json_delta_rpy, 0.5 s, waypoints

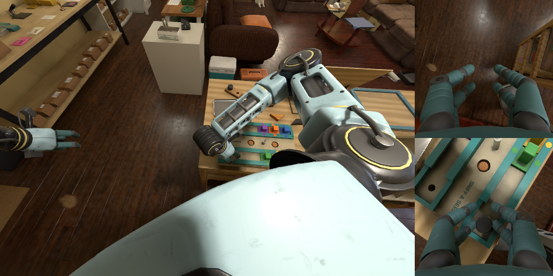R 273 -227 64, 0 -50 -87, -100 0 0, 22, tips 19 -19 132, 19 19 131, -19 21 131, -19 -21 131. L 542 301 165, 40 -13 -90, -31 -95 0, 32, tips 19 24 131, 19 -23 131, -19 -24 131, -19 24 131. Base. Camera 110 -29 604, 43 -23 -88, -47 -88 0

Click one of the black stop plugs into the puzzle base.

{"right": {"position": {"x": -0.4, "y": -1.1, "z": -7.9}, "rotation": {"roll": 0.0, "pitch": 0.1, "yaw": 0.0}, "grip": 0.20, "thumb": {"thumb_x": 0.0, "thumb_y": -0.8, "thumb_z": -0.7}, "index": {"index_x": 0.0, "index_y": -0.1, "index_z": -0.1}, "middle": {"middle_x": 0.0, "middle_y": -21.0, "middle_z": -8.0}, "ring": {"ring_x": 0.0, "ring_y": 22.1, "ring_z": -8.1}}, "left": {"position": {"x": 0.6, "y": -0.7, "z": 0.0}, "rotation": {"roll": 0.1, "pitch": 0.0, "yaw": 0.0}, "grip": 0.29, "thumb": {"thumb_x": 0.0, "thumb_y": 0.2, "thumb_z": 0.0}, "index": {"index_x": 0.0, "index_y": 0.0, "index_z": 0.1}, "middle": {"middle_x": 0.0, "middle_y": -0.8, "middle_z": 0.2}, "ring": {"ring_x": 0.0, "ring_y": 0.7, "ring_z": 0.2}}}
